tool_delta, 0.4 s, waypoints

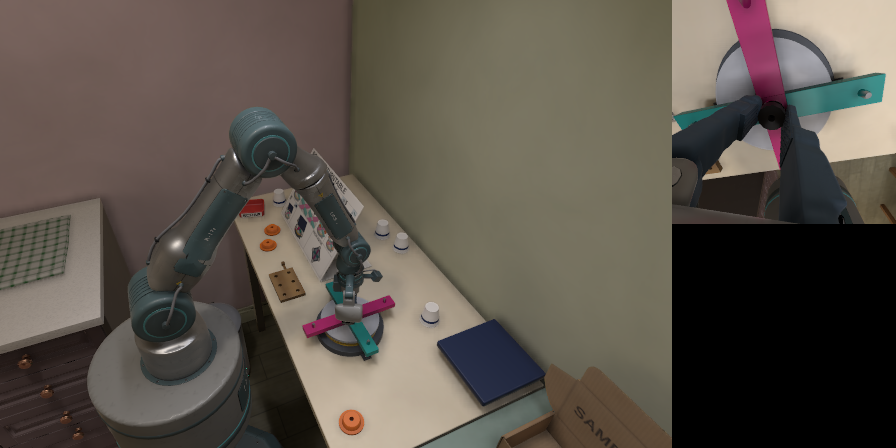R 39 938 811, 1 100 1, -8 1 -100, 29. Base. Camera 1022, 0 61 79, 100 0 0

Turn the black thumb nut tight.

R489496499500499584471 B500500500
